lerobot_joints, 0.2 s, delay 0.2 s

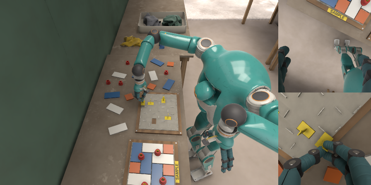R joints 91 65 -81 103 97 -78 34, 460 -202 74, -4 5 -100, 92 38 -2, 0, tips 0 -6 145, 12 6 146, -12 3 146. L joints 83 101 -43 121 -62 105 -43, 321 346 285, 0 0 -100, 0 -100 0, 126, tips 0 75 145, 12 -74 147, -12 -74 147. Torso joints 474. Base. Camera 677 599 995, -17 -67 -72, -95 29 -5
{"right_j1.pos": 90.5, "right_j2.pos": 64.6, "right_j3.pos": -80.9, "right_j4.pos": 102.6, "right_j5.pos": 96.7, "right_j6.pos": -78.2, "right_j7.pos": 34.0, "right_grip.pos": 0, "right_thumb_x.pos": 0.0, "right_thumb_y.pos": -5.6, "right_thumb_z.pos": 145.1, "right_index_x.pos": 11.5, "right_index_y.pos": 5.5, "right_index_z.pos": 146.3, "right_middle_x.pos": -11.5, "right_middle_y.pos": 2.6, "right_middle_z.pos": 146.2, "left_j1.pos": 83.4, "left_j2.pos": 101.3, "left_j3.pos": -43.1, "left_j4.pos": 121.0, "left_j5.pos": -62.0, "left_j6.pos": 104.8, "left_j7.pos": -42.6, "left_grip.pos": 100, "left_thumb_x.pos": 0.0, "left_thumb_y.pos": 75.1, "left_thumb_z.pos": 145.4, "left_index_x.pos": 11.5, "left_index_y.pos": -74.0, "left_index_z.pos": 146.6, "left_middle_x.pos": -11.5, "left_middle_y.pos": -74.0, "left_middle_z.pos": 146.6, "t1.pos": 474.4, "forward.pos": 0.0, "left.pos": 0.0, "turn_left.pos": 0.0}

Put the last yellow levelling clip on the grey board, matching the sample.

{"right_j1.pos": 93.6, "right_j2.pos": 50.0, "right_j3.pos": -80.5, "right_j4.pos": 99.1, "right_j5.pos": 96.8, "right_j6.pos": -80.8, "right_j7.pos": 47.9, "right_grip.pos": 0, "right_thumb_x.pos": 0.0, "right_thumb_y.pos": -1.0, "right_thumb_z.pos": 142.8, "right_index_x.pos": 11.5, "right_index_y.pos": 1.0, "right_index_z.pos": 144.4, "right_middle_x.pos": -11.5, "right_middle_y.pos": -0.5, "right_middle_z.pos": 145.1, "left_j1.pos": 83.3, "left_j2.pos": 101.2, "left_j3.pos": -43.2, "left_j4.pos": 121.0, "left_j5.pos": -62.1, "left_j6.pos": 104.7, "left_j7.pos": -42.7, "left_grip.pos": 100, "left_thumb_x.pos": 0.0, "left_thumb_y.pos": 75.1, "left_thumb_z.pos": 145.4, "left_index_x.pos": 11.5, "left_index_y.pos": -74.0, "left_index_z.pos": 146.6, "left_middle_x.pos": -11.5, "left_middle_y.pos": -74.0, "left_middle_z.pos": 146.6, "t1.pos": 474.8, "forward.pos": 0.0, "left.pos": 0.1, "turn_left.pos": 0.0}
